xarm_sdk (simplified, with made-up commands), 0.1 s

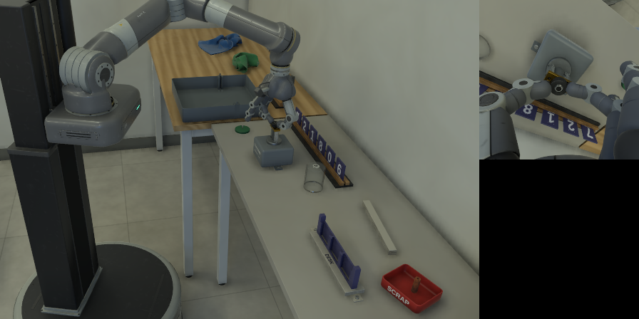R 595 164 129, 0 0 -100, -73 68 0, 20, tips 0 -23 157, 30 98 176, 0 20 160, -30 95 176. Base. Camera 590 -1248 829, -6 86 -51, 99 10 4
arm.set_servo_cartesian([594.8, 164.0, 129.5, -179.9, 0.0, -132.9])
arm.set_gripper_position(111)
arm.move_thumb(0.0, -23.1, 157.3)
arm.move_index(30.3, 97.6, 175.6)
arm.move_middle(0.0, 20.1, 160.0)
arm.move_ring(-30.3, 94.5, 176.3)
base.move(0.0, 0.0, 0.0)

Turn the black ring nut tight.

arm.set_servo_cartesian([594.9, 164.2, 129.0, -179.9, 0.0, -127.6])
arm.set_gripper_position(119)
arm.move_thumb(0.0, -24.6, 157.3)
arm.move_index(30.3, 97.3, 175.7)
arm.move_middle(0.0, 21.7, 160.1)
arm.move_ring(-30.3, 94.4, 176.4)
base.move(-0.2, 0.0, 0.0)
